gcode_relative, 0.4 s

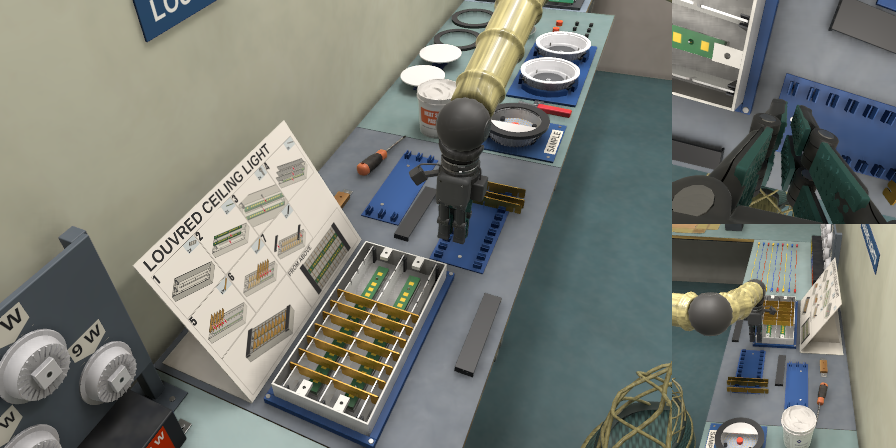R 629 -57 86, 1 1 -100, -12 -99 -1, 8. Camera 515 742 812, 31 -69 -66, -94 -34 -8

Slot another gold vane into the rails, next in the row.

G91 G1 X-31.2 Y-84.5 Z0.4 A0.0 B0.0 C0.0 S9.0
